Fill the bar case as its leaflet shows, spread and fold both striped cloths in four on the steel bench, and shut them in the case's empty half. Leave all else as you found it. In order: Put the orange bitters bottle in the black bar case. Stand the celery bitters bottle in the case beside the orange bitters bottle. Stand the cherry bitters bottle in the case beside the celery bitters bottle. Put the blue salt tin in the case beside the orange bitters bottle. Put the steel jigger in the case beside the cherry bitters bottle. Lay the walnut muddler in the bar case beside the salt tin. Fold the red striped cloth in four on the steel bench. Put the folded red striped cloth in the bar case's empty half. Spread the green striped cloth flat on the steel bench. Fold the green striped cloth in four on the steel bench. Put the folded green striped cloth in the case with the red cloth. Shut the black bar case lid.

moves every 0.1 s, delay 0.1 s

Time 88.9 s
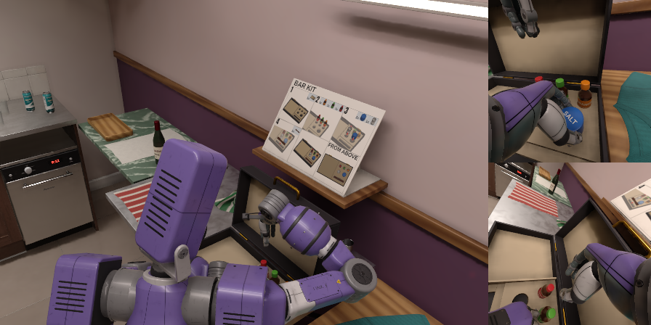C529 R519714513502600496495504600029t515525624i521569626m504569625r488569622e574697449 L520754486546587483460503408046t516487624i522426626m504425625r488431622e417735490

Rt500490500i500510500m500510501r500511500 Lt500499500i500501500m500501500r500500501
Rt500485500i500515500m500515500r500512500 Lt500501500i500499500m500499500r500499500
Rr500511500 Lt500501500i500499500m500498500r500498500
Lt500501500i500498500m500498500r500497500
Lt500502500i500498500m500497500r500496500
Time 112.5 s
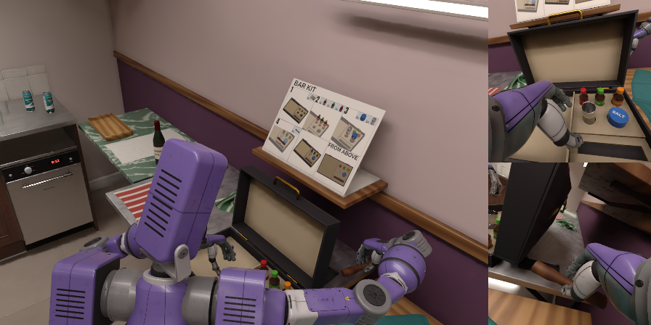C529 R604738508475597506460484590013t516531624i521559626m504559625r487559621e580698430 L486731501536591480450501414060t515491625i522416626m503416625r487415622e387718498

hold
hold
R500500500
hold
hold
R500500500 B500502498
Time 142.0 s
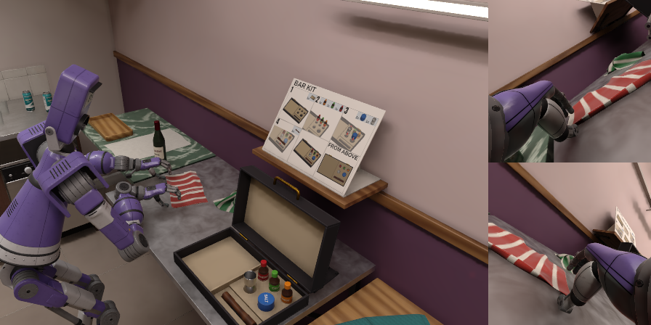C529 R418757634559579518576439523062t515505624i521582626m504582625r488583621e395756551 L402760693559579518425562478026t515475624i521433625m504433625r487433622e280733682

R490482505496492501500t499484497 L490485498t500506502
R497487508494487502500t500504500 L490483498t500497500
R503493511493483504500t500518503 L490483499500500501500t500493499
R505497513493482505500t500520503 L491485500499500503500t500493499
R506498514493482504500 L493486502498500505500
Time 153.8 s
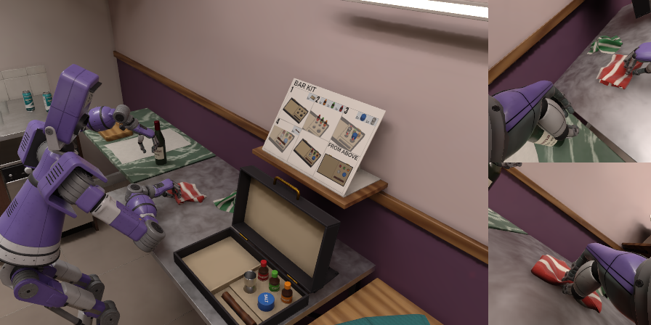C529 R422761650549578538563438546000t513534625i522547624m504551625r487547622e413743551 L382730702500600499402500479024t515473625i521433625m504433625r487433622e286700698

Rt502486501i501526503m500519501r498526502
Rt502479500i501534501m500524501r499527501
Rt501477501i500529499m500523500r501520499
Rt501477500i499515498
Rt501477500i500504499r501507499
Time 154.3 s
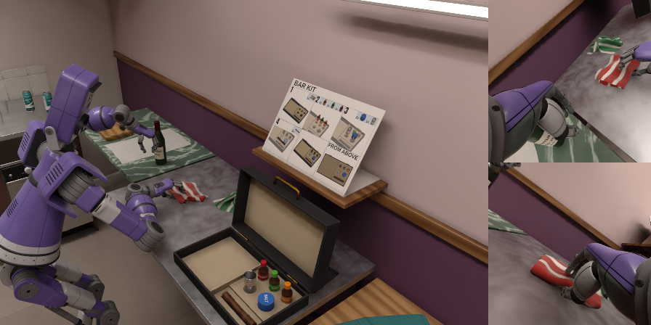C529 R422760650549578538563438546038t515526623i521580626m504578626r487576622e413743551 L382730702500600499402500479024t515473625i521433625m504433625r487433622e286700698

Rt500476500
Rt500475500
Rt500475500
R497504498t500475500
R494501496498500501500t500476500
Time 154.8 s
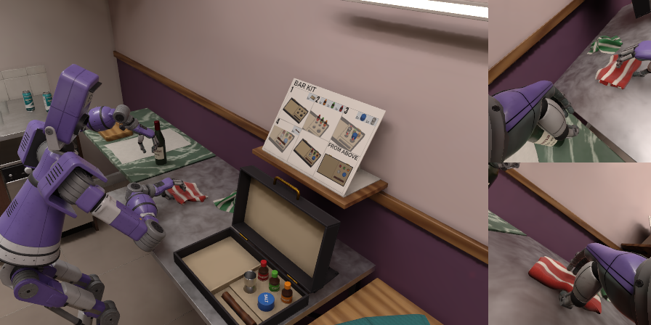C529 R422760651550578538563437546048t516518623i521581625m504581625r488582622e413742551 L382730702500600499402500479024t515473625i521433625m504433625r487433622e286700698

R491494493t500476499
R490484492498500501500t499478499
R493481494496500504500
R500485499493500509500t499502501e508491510
R504492503490500513500t499515502e509488514
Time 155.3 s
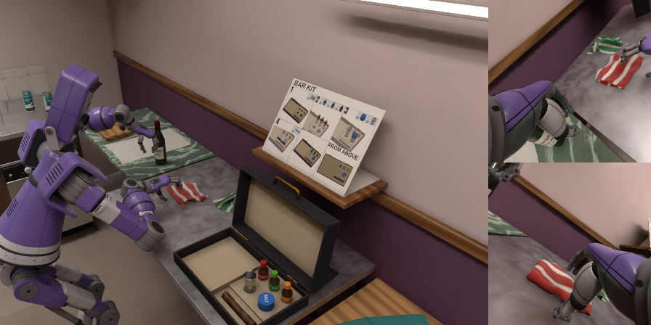C529 R418753648545582534566443549072t515494623i521581625m504581625r488582622e415741553 L382730702500600499402500479024t515473625i521433625m504433625r487433622e286700698

R507496506489500514500t500517502
R509497507489500514500
R510498507488500514500t500506500
R510498508489500515500
R511499508489500515500
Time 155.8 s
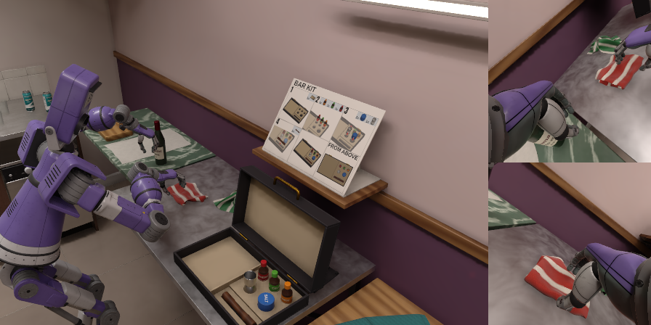C529 R422752650523596516577472557055t515512625i521581625m504581625r488582622e418736561 L382730702500600499402500479024t515473625i521433625m504433625r487433622e286700698

R510500507490499513500
R508499506492499510500
R505500504495500507500
hold
hold
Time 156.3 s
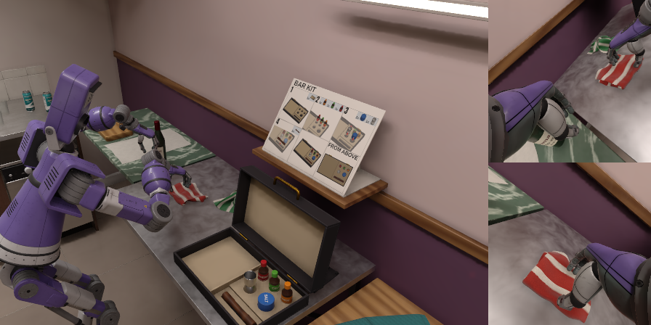C529 R425752653504600502580496560054t515512625i521581625m504581625r488582622e419732567 L382730702500600499402500479024t515473625i521433625m504433625r487433622e286700698

hold
R507500498500500500500t500504500i500495500m500495500r500495500e505496496
R516500496
R527500493499500501500t500504500i500495500m500495500r500495500
R533500491499500502500t500504500i500496500m500495500r500496500
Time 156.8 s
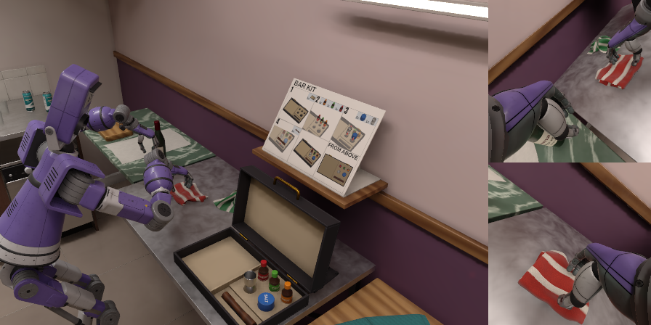C529 R429752651504600502580496560046t515516625i521577625m504577625r488577622e421730565 L382730702500600499402500479024t515473625i521433625m504433625r487433622e286700698

R536500490t500504500m500497500
R537500490500501501500t500502500m500499500
R537500490499501502500t500509498i500495499m500497499
R535500490t500502500i500499500m500499500
R530500492
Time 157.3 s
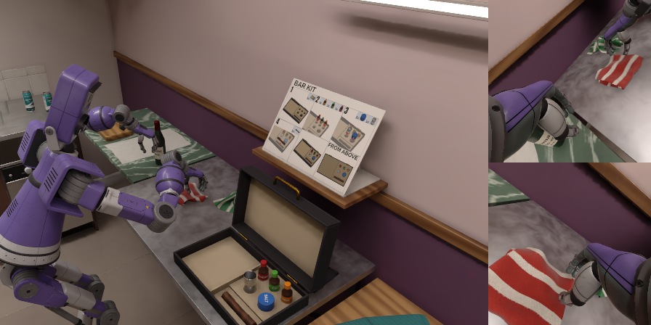C529 R448752646500600500580500560034t515523624i521571625m504573625r488574622e425727559 L382730702500600499402500479024t515473625i521433625m504433625r487433622e286700698

R521500495500500500500t500497501
R511500497i500501500m500501500
Rt500499500
R500501499500500500500
R500500500
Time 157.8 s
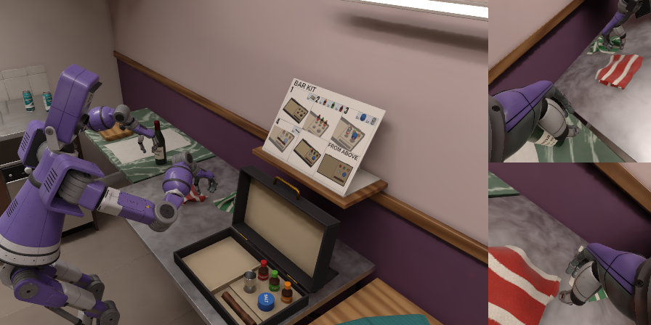C529 R455752644500600500580500560038t515520625i521573625m504574625r488574622e426726558 L382730702500600499402500479024t515473625i521433625m504433625r487433622e286700698

hold
hold
R500503501500503500500
R500507502500506500500
R499512502500509500500
R500516503499510500500
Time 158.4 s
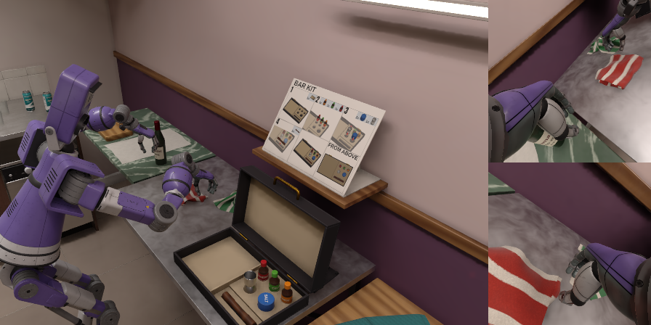C529 R455755645500600500585500553038t515520625i521573625m504574625r488574622e425727560 L382730702500600499402500479024t515473625i521433625m504433625r487433622e286700698

R500521502499507500500e496505504
R500523501
R500518500
R499510500
hold
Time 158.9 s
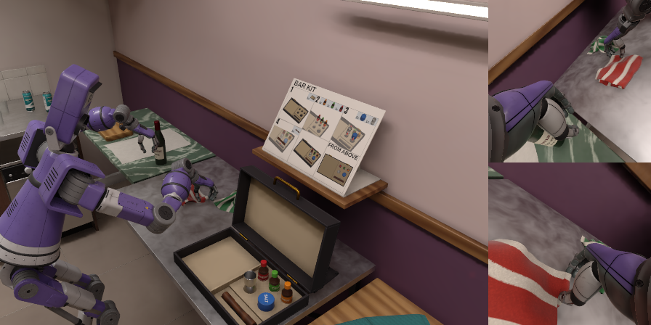C529 R455763646500600499588501548038t515520624i521573625m504574625r488574622e423729560 L382730702500600499402500479024t515473625i521433625m504433625r487433622e286700698

hold
hold
R500504500500500501500t501503500i500498500m500497500r500497500
Rt501505500i500496500m500495500r500494500
R500504500499500501500i500496500m500495500
Ri500496500m500495500r500494500
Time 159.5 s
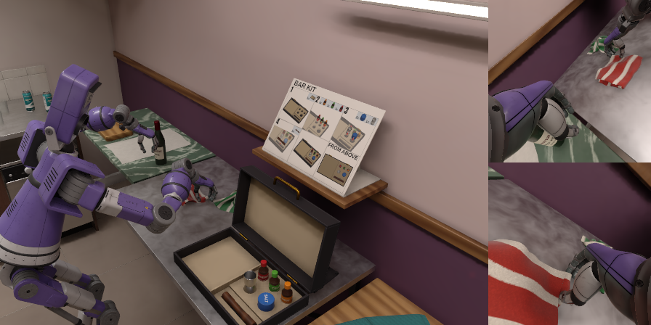C529 R455763645498600499588503548032t515523624i521570625m504569625r488569622e423729561 L382730702500600499402500479024t515473625i521433625m504433625r487433622e286700698

R501504500t500504500i500496500m500495500r500494500
Rt500504500i500496500m500495500r500494500
Rt500505500i500495500m500495500r500494500
Rt500505500i500495500m500495500r500494500
Rt501506500i500495500m500495500r500494500
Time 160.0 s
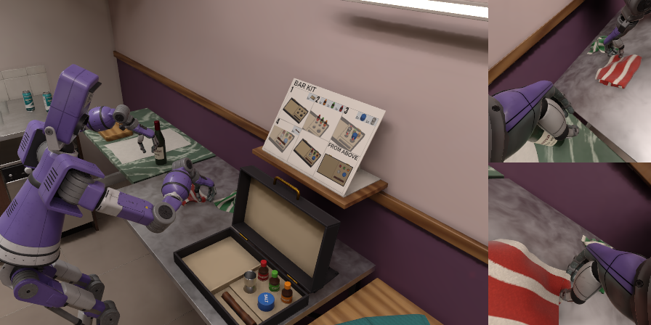C529 R455763646497600498588503548022t514526625i521563625m504562625r488560622e423729561 L382730702500600499402500479024t515473625i521433625m504433625r487433622e286700698

Rt501506500i500495500m500495500r500494500
Rt501506500i500495500m500495500r500494500
Rt500506500i500495500m500495500r500494499
Rt500506500i500495500m500494500r500494499
Rt500507500i500494500m500494500r500494500
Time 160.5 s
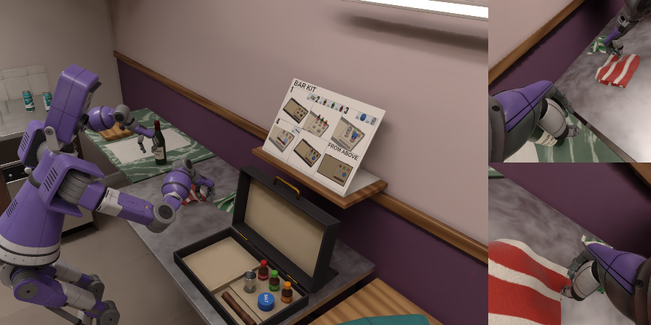C529 R455763646497600498588503548009t514532625i521557626m504554626r488551621e423729561 L382730702500600499402500479024t515473625i521433625m504433625r487433622e286700698

Rt501502500i500494500m500494500
R500504499t501501499i500493499m500494499
R500497499i499492498
R500488499t501514497i499493497m501496498
R501476500501500499500t502523494i498490496m501496497
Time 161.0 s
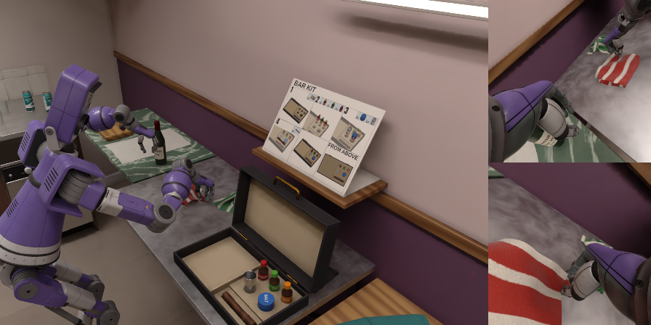C529 R455761645498600498588503548003t514531625i521550626m504548626r488547622e423728561 L382730702500600499402500479024t515473625i521433625m504433625r487433622e286700698

R501470500t503529490i498488494m501495496
R500473500m501493496
R500482500
R500489500
hold
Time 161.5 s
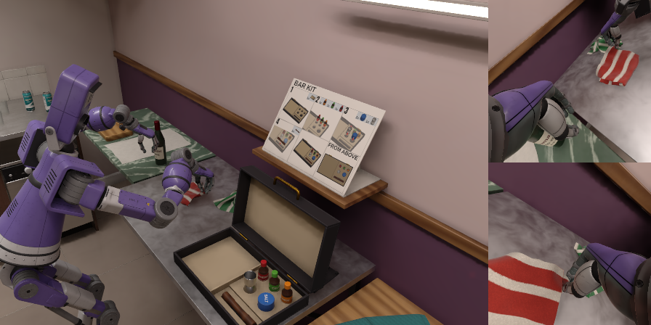C529 R456750645498600499588502548000t514536625i519550625m504550626r488547622e425724563 L382730702500600499402500479024t515473625i521433625m504433625r487433622e286700698

hold
hold
R501489501501500498500 L502499497498497499500t500501500i500499500m500499500r500498500
R501476502502501496500 L505497494496494496500t500507500i500493500m500493500r500493500
R501460504503502493500e507484505 L508496490494490493500t500511500i500490500m500490500r500489500
R500451505504503491500e508479508 L510495487493487492500i500491500m500491500
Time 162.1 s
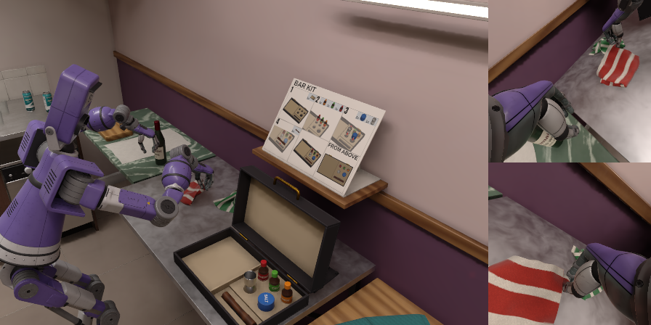C529 R456743646502600501588498547000t514536625i519550625m504550626r488547622e427721564 L384729700504600496404502473032t515476625i521430625m504429625r487429622e286701698

R501445505504503490500 L511494485492486491500
R501443506504503490500 L512494484492485491500
R502444506504503490500 L511494485492485491500
R501445507504503490500 L511494485491486490500
R501445507504503490500 L511494484491486490500
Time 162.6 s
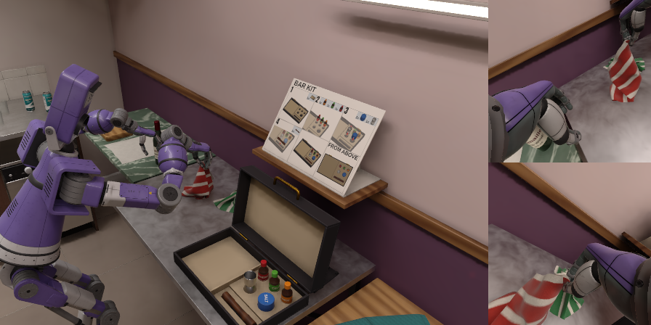C529 R457714649520598508588478541000t514536625i519550625m504550626r488547622e430709571 L390726692522596485415511448046t515484625i521423625m504422625r487422622e287703698

R502446507504503490500e503469514 L511495484492486491500
R502446507504503490500e502468513 L511495485492485491500
R503444508504503489500e500467514 L512495484491485491500
R502445509504503490500e498468513 L511495484491486491500
R502446508504503490500 L511495484492486491500
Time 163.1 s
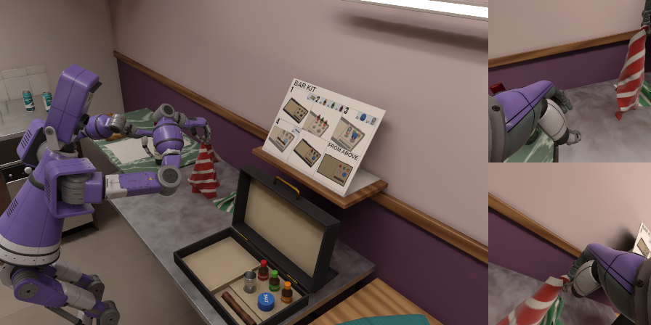C529 R459685653538591513585460534000t514537625i519550625m504550626r488547622e430692578 L397723683543588479434514426046t515484625i521423625m504422625r487422622e292709697

R502446508505503490500 L512495484492486491500
R502447508505503490500 L512495484492486491500
R502444509504503489500 L512495483491485491500
R502448508504503490500 L511495483492485491500
R502457506504502491500 L511496483492485491500e528516492
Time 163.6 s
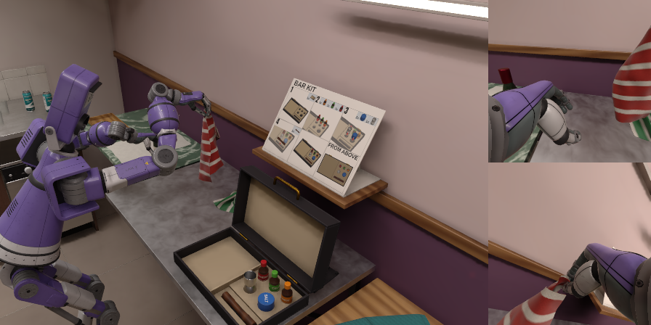C529 R461656658555582517578443526000t514537625i519550625m504550626r488547622e426676585 L404720675562576480458511410046t515484625i521423625m504422625r487422622e304718694

R502469504503501493500 L512496483492486491500
R501483503 L512495483492486490500
L512495483492486491500
L509496487493488493500
L507497490495491495500
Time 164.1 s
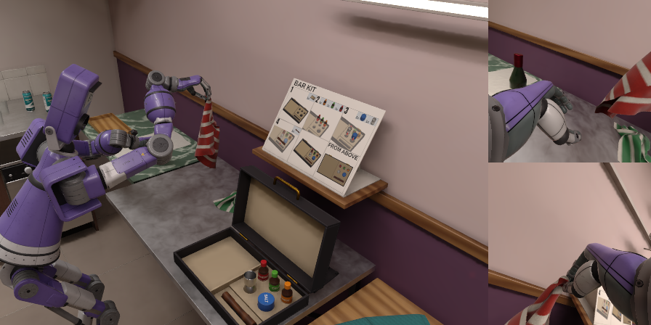C529 R461645660561577519574436523000t514537625i519550625m504550626r488547622e424671587 L411717667578562488483502401046t515484625i521423625m504422625r487422622e320726688

L504499495
L502500498500499499500
R500500500 L500500500
hold
hold
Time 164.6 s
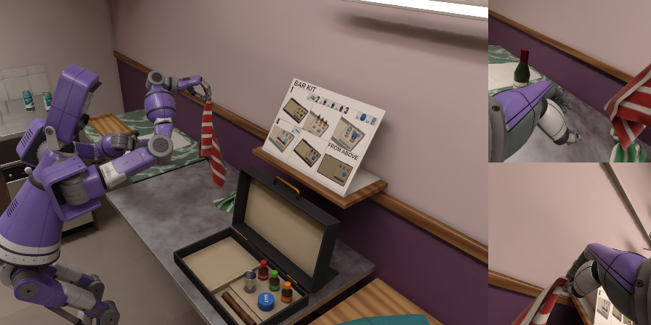C529 R461645660561577519573436523000t514537625i519550625m504550626r488547622e424671587 L412716665580559491489500401046t515484625i521423625m504422625r487422622e323728686

hold
hold
hold
hold
hold
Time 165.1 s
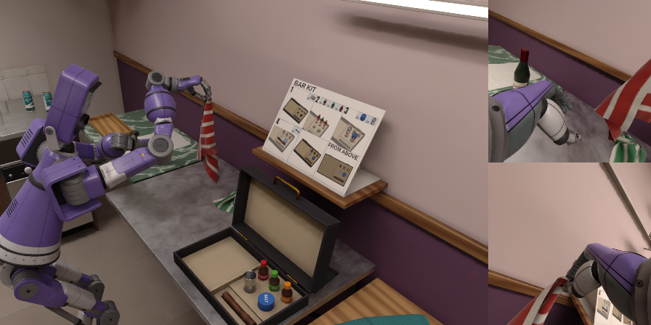C529 R461645660561577519574436523000t514537625i519550625m504550626r488547622e424671587 L412716665580559491489500401046t515484625i521423625m504422625r487422622e322727686

hold
hold
hold
hold
hold
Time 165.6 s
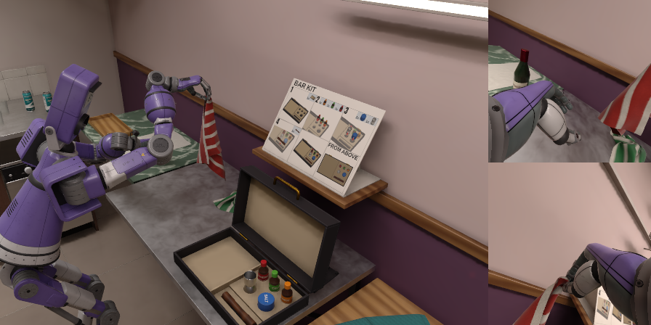C529 R461645660561577519574436523000t514537625i519550625m504550626r488547622e424671587 L412716665580559491489500401046t515484625i521423625m504422625r487422622e322727686

hold
hold
hold
hold
hold
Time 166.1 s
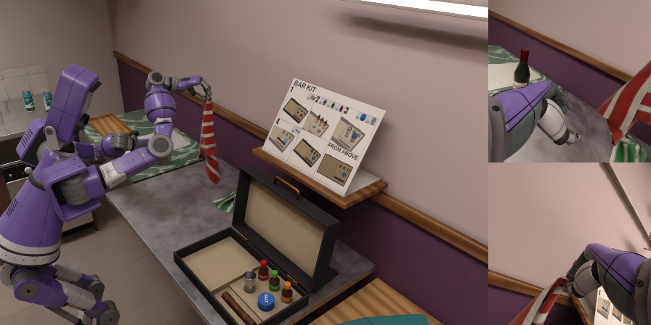C529 R461645660561577519574436523000t514537625i519550625m504550626r488547622e424671587 L412716665580559491489500401046t515484625i521423625m504422625r487422622e322727686

hold
hold
hold
hold
hold
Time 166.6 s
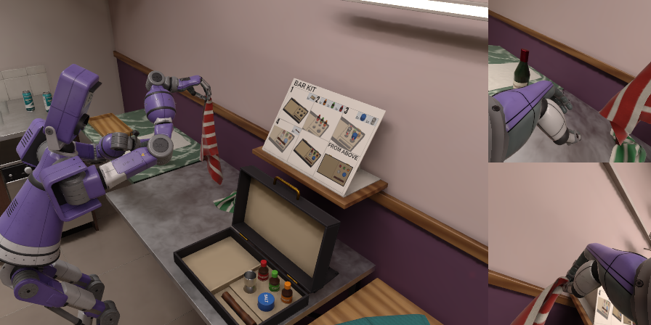C529 R461645660561577519574436523000t514537625i519550625m504550626r488547622e424671587 L412716665580559491489500401046t515484625i521423625m504422625r487422622e322727686

hold
hold
hold
hold
hold
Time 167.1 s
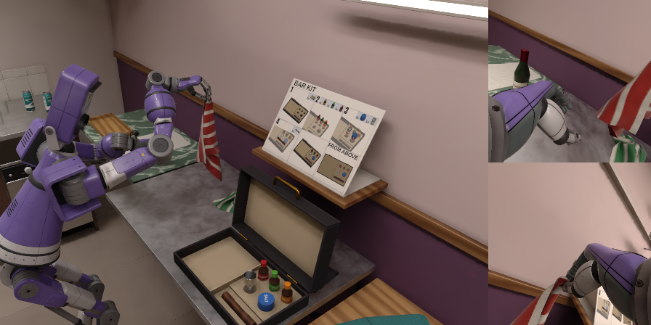C529 R461645660561577519574436523000t514537625i519550625m504550626r488547622e424671587 L412716665580559491489500401046t515484625i521423625m504422625r487422622e322727686

hold
hold
hold
hold
hold
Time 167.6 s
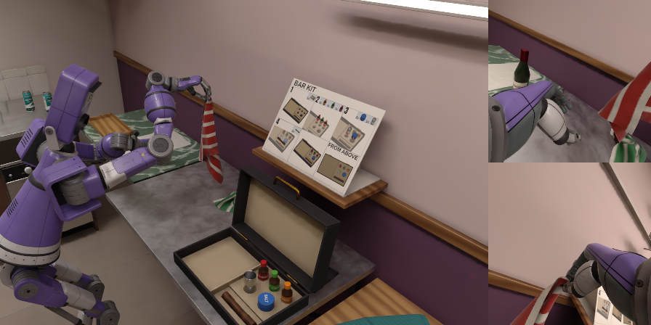C529 R461645660561577519574436523000t514537625i519550625m504550626r488547622e424671587 L412716665580559491489500401046t515484625i521423625m504422625r487422622e322727686

hold
hold
hold
hold
hold
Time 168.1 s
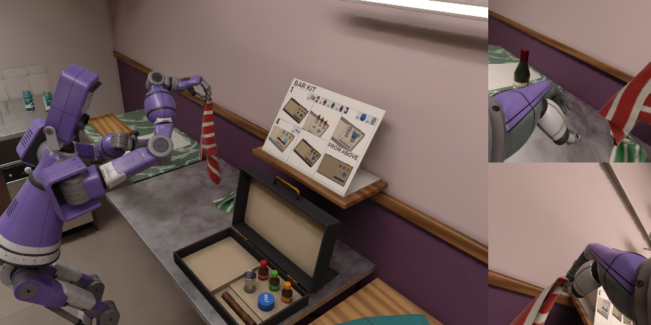C529 R461645660561577519574436523000t514537625i519550625m504550626r488547622e424671587 L412716665580559491489500401046t515484625i521423625m504422625r487422622e322727686

hold
hold
hold
hold
hold
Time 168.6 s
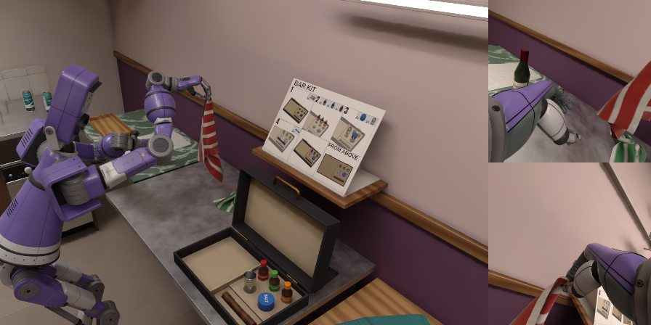C529 R461645660561577519574436523000t514537625i519550625m504550626r488547622e424671587 L412716665580559491489500401046t515484625i521423625m504422625r487422622e322727686

hold
hold
hold
hold
hold
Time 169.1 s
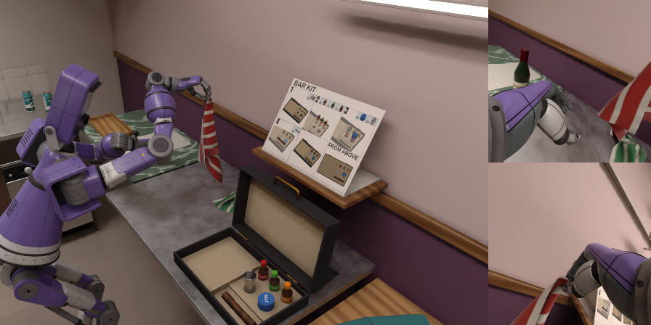C529 R461645660561577519574436523000t514537625i519550625m504550626r488547622e424671587 L412716665580559491489500401046t515484625i521423625m504422625r487422622e322727686

hold
hold
hold
hold
hold
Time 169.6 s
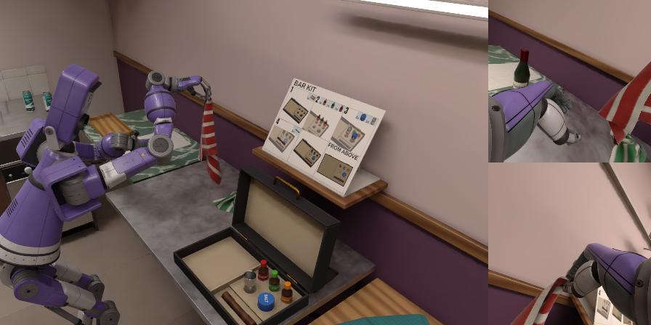C529 R461645660561577519574436523000t514537625i519550625m504550626r488547622e424671587 L412716665580559491489500401046t515484625i521423625m504422625r487422622e322727686

hold
hold
hold
hold
hold
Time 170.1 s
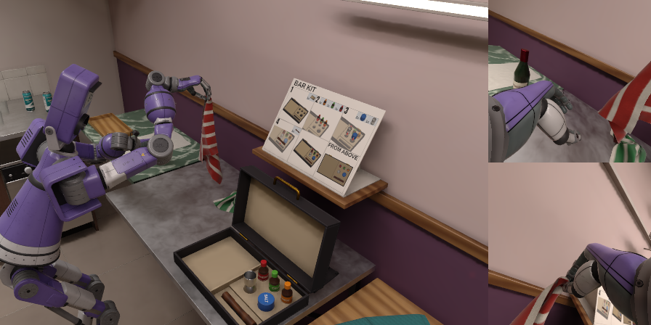C529 R461645660561577519574436523000t514537625i519550625m504550626r488547622e424671587 L412716665580559491489500401046t515484625i521423625m504422625r487422622e322727686

hold
hold
hold
hold
hold
